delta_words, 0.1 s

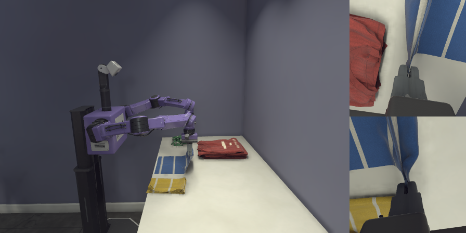R 74 516 1329, 0 100 0, 100 0 -2, 3. L 90 470 1593, 0 100 0, -100 0 2, 3. Base. Camera 1456, -1 21 98, 100 3 0

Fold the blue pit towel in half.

R right 4 down 29 near 1 tipaway 0 close 3 L right 3 down 41 near 1 tipaway 0 open 2 B500500500
